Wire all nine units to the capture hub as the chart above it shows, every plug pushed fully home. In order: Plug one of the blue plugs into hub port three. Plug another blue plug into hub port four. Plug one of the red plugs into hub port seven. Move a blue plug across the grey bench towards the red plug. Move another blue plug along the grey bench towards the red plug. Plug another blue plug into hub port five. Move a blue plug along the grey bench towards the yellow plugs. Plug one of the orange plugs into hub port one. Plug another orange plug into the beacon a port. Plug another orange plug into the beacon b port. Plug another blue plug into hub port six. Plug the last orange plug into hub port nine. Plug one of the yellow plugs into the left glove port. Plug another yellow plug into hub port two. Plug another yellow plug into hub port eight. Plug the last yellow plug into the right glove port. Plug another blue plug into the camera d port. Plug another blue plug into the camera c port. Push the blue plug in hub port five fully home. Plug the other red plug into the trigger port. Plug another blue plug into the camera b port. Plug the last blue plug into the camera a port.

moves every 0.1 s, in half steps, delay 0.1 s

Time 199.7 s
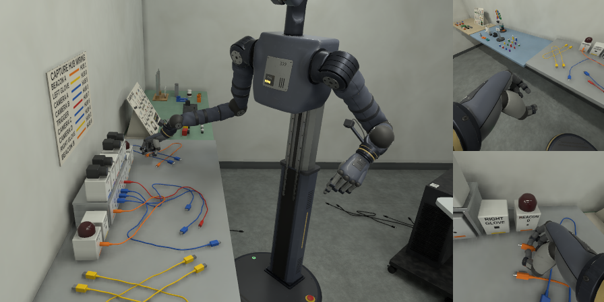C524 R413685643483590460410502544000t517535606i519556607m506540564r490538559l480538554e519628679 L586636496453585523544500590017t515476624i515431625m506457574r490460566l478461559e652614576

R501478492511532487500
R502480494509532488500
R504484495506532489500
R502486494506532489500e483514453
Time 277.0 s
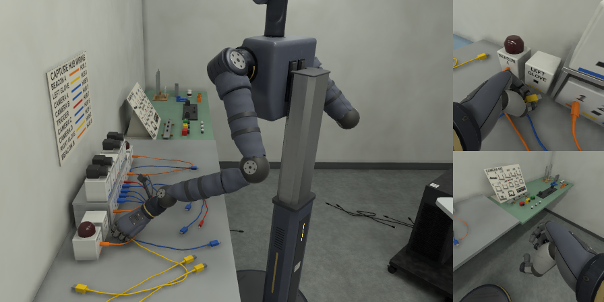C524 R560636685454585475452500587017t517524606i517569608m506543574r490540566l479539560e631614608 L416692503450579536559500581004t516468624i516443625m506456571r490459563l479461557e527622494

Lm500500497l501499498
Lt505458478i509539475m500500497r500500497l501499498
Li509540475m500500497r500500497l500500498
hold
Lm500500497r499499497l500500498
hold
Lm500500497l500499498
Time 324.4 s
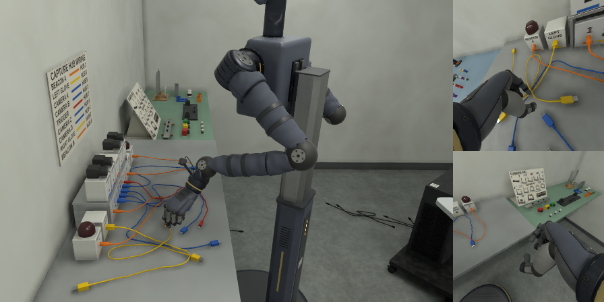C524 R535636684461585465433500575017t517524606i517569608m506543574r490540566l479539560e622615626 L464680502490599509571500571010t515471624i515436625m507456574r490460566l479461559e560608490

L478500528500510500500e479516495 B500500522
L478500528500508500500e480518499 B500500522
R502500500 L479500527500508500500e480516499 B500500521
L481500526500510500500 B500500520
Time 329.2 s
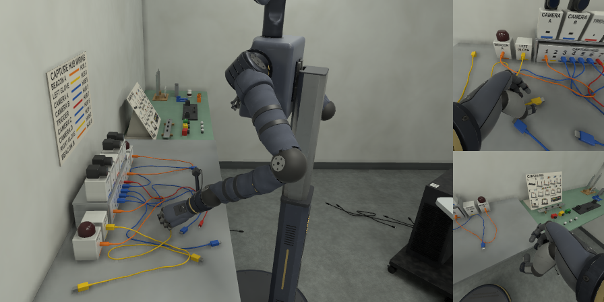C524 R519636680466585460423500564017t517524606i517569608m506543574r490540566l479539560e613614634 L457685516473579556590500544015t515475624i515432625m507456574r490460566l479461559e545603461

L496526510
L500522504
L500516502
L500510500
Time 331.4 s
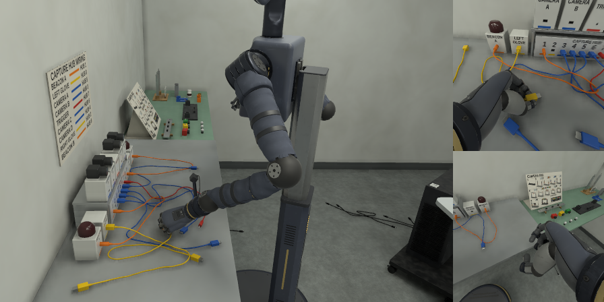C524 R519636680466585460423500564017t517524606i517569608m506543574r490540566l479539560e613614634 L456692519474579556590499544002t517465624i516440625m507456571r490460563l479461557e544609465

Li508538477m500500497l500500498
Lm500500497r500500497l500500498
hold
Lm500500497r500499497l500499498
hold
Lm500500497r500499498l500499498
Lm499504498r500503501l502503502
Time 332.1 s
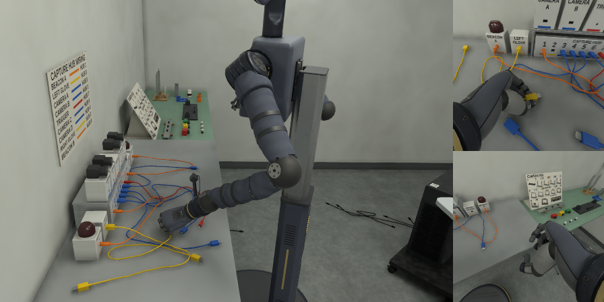C524 R519636680466585460423500564017t517524606i517569608m506543574r490540566l479539560e613614634 L456692519474579555590500544002t517465624i516440625m507456566r490459558l479459552e544609466

hold
hold
Lm499501500
hold
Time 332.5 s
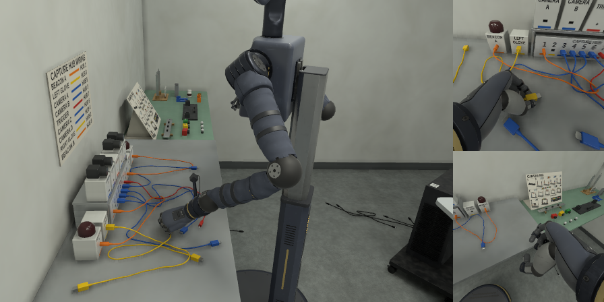C524 R519636680466585460423500564017t517524606i517569608m506543574r490540566l479539560e613614634 L456692519473579555590500544000t517465624i516440625m505460564r491462559l480462554e544609466

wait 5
L500498500
L500492500e492492490
L498486500
L498480500
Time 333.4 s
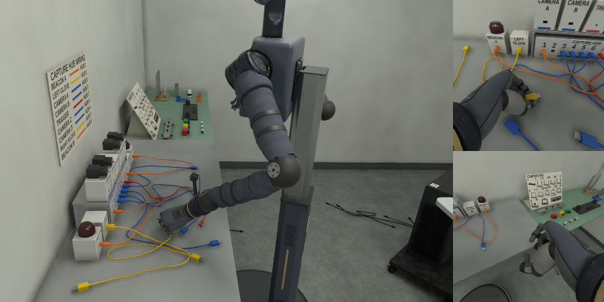C524 R519636680466585460423500564017t517524606i517569608m506543574r490540566l479539560e613614634 L456691519474579555590500544000t516464624i516439625m505460564r491462559l480462554e544608465

L490470504500496500500
L478462506500490498500
L468466510500482494500
L462476514500474492500
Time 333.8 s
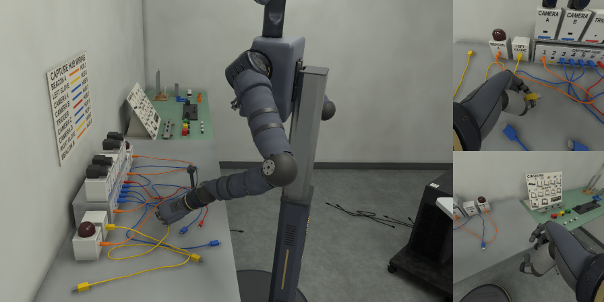C524 R519636680466585460423500564017t517524606i517569608m506543574r490540566l479539560e613614634 L452684519471579554587499549000t516464624i516439625m505460564r491462559l480462554e540605461

L460484516498468492500e468532516
L462486518498466492500
L464488518498466492500
L466492520498464494500
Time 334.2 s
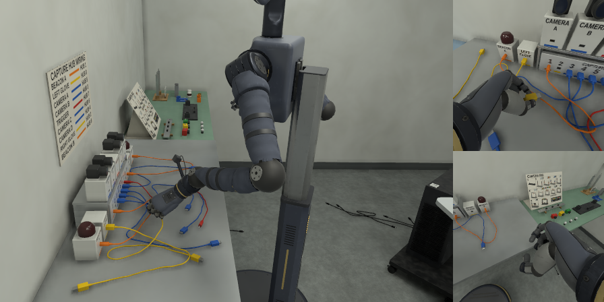C524 R519636680466585460423500564017t517524606i517569608m506543574r490540566l479539560e613614634 L444681522464582545573494569000t516464624i516439625m505460564r491462559l480462554e533611464

L468496520498464496500
L470498520498464498500e486556570
L472498520498464498500
L472498520498464500500
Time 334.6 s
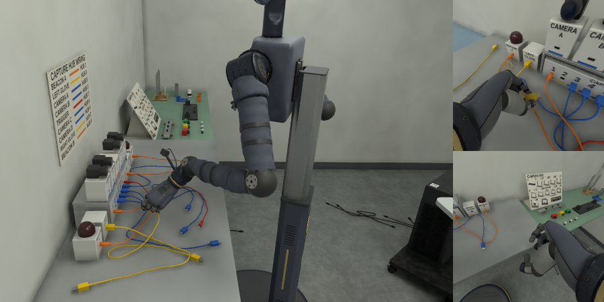C524 R519636680466585460423500564017t517524606i517569608m506543574r490540566l479539560e613614634 L436680526455583533551493586000t516464624i516439625m505460564r491462559l480462554e531624478

L474500520498464502500
L476500520496464502500
L476502520496464504500e474530578
L476504522496466506500e460522562
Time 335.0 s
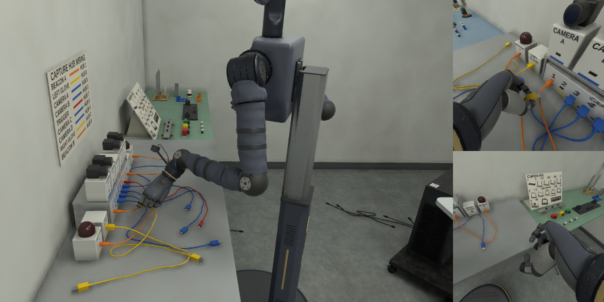C524 R519636680466585460423500564017t517524606i517569608m506543574r490540566l479539560e613614634 L430680530447583518525495597000t516464624i516439625m505460564r491462559l480462554e527634496

L476506522496466506500e444514546
L476508518496466506500e436510540
L472512516496468508500e446508546
L468514516496476506500
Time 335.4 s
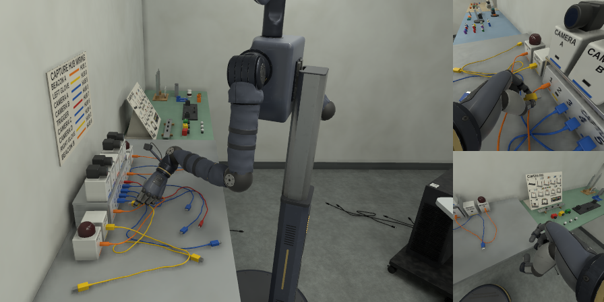C524 R519636680466585460423500564017t517524606i517569608m506543574r490540566l479539560e613614634 L425681534441580500499499600000t516464624i516439625m505460564r491462559l480462554e516637507

L462516512498486504500
L462518504
L476512500
hold
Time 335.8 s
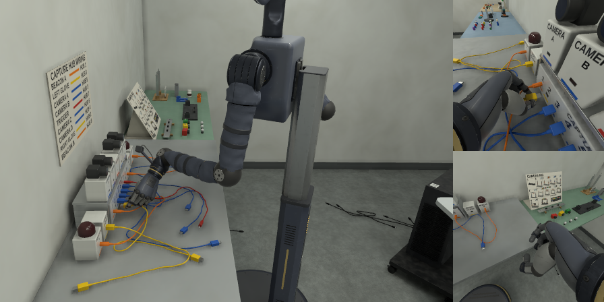C524 R519636680466585460423500564017t517524606i517569608m506543574r490540566l479539560e613614634 L417685535438579493490500599000t516464624i516439625m505460564r491462559l480462554e507638516

hold
hold
hold
hold
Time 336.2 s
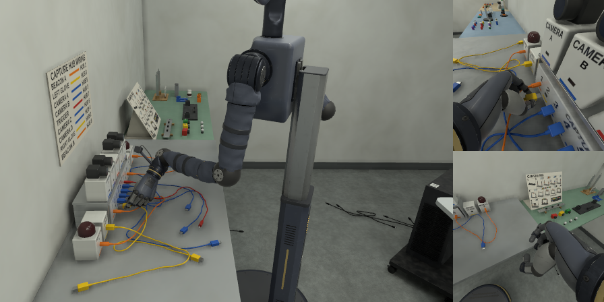C524 R519636680466585460423500564017t517524606i517569608m506543574r490540566l479539560e613614634 L416685535439579494490500600000t516464624i516439625m505460564r491462559l480462554e507638517

L490502502500498500500
L484502504500496500500
L486500502
L490500500
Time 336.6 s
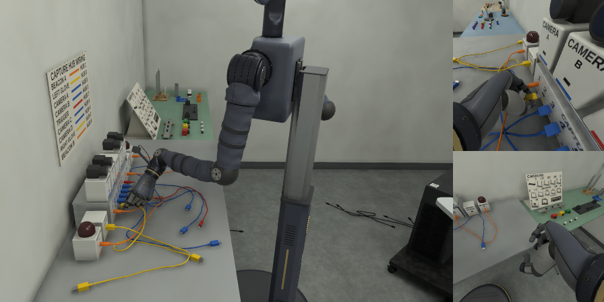C524 R519636680466585460423500564017t517524606i517569608m506543574r490540566l479539560e613614634 L414685536439579493488500599000t516464624i516439625m505460564r491462559l480462554e505638518

L492500500
L492498500500498502500
L490498502500494500500
L490500504500492500500
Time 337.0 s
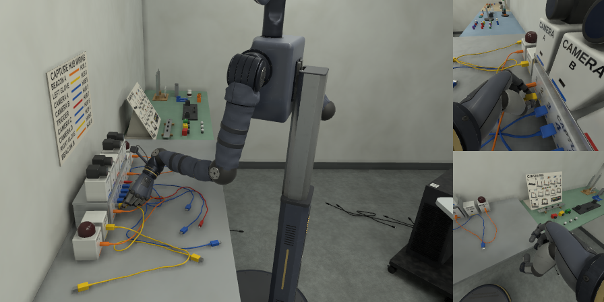C524 R519636680466585460423500564017t517524606i517569608m506543574r490540566l479539560e613614634 L412685536438578492487500599000t516464624i516439625m505460564r491462559l480462554e503638519

L494500504
hold
hold
L496502500500504500500
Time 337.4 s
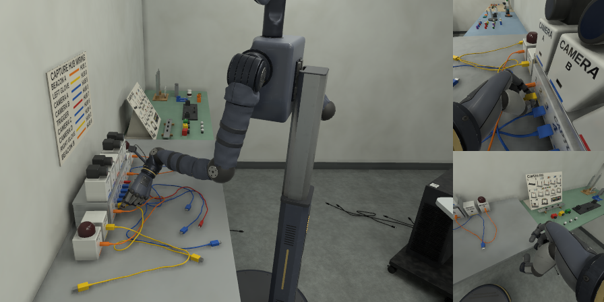C524 R519636680466585460423500564017t517524606i517569608m506543574r490540566l479539560e613614634 L412685536439578490484500599000t516464624i516439625m505460564r491462559l480462554e502638521

L494502498500506500500
L492500500502502500500
L490500502502498500500
L492502502500498500500
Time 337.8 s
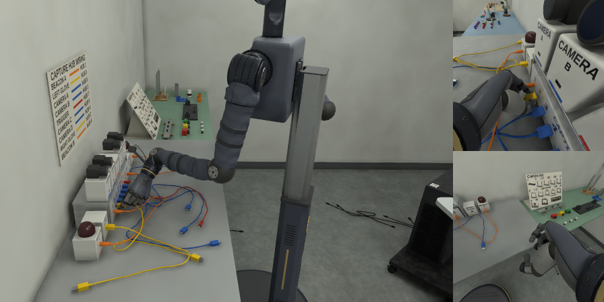C524 R519636680466585460423500564017t517524606i517569608m506543574r490540566l479539560e613614634 L411685536439578491485500599000t516463624i516439625m505460564r491462559l480462554e502637521

hold
L494500502
hold
hold
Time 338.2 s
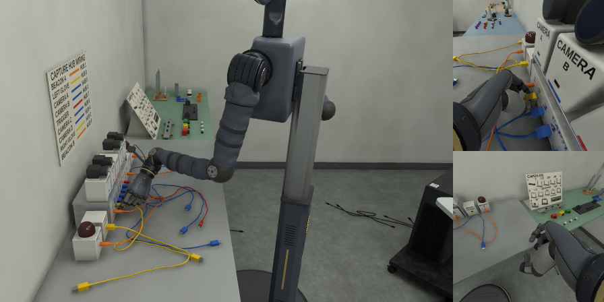C524 R519636680466585460423500564017t517524606i517569608m506543574r490540566l479539560e613614634 L411685536439579490484500599000t515463624i515438625m505460564r491462559l480462554e501637521

L490500502500500500500
L486500502500498500500
L484500504
L482500504500496502500
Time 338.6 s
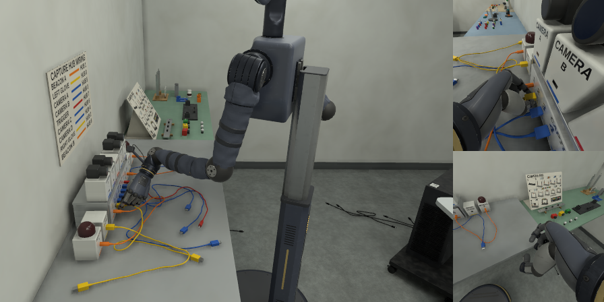C524 R520636680466585460423500564017t517524606i517569608m506543574r490540566l479539560e613614634 L410685536439579489483500599000t514462623i515438625m505460564r491462559l480462554e500637522

L480500504
L478502502
L482502502502502500500
hold
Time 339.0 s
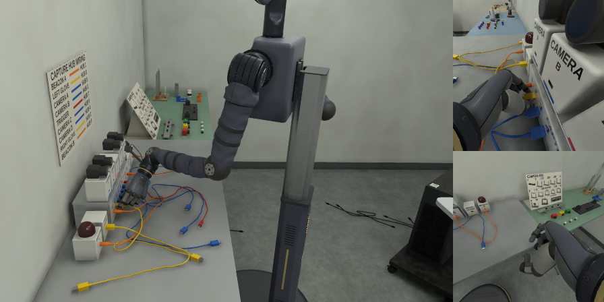C524 R520636680466585460423500564017t517524606i517569608m506543574r490540566l479539560e613614634 L409685536439579488481501598000t513461623i515436626m505460564r491462559l480462554e498637524

hold
hold
L496500502t504480492i504524492l499500500
L504500502500504502500t501500500i500501500l500500501
L504502500t499501500i500498500l501500500
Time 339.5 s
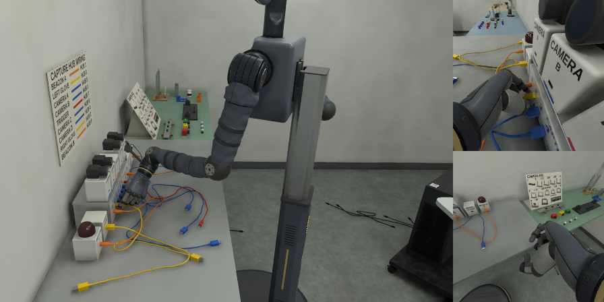C524 R520636680466585460423500564017t517524606i517569608m506543574r490540566l479539560e613614634 L409685536439579488481500598000t514461623i515436626m505460564r491462559l480462554e499637524

L502502500500504500500t499502500i500497500l501500500e500500488
L502500500500504500500t499503499i500497499
L500500498500504500500i500497500
L500500496500506500500t499504500
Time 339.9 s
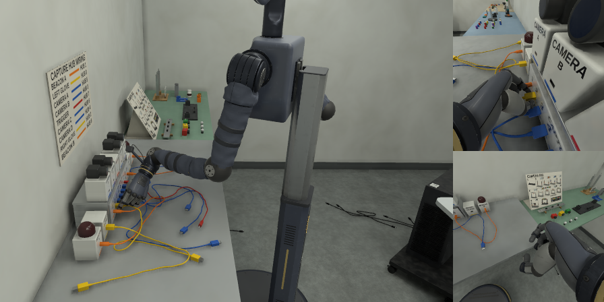C524 R519636680466585460423500564017t517524606i517569608m506543574r490540566l479539560e613614634 L409685536439578490484500599002t514463623i515432626m505460564r491462559l480462554e499637522

Lt499504500i500501500
L502494498500502500500i500503500
L506484500
L516470502t500503501m500500501r500500501l500500501
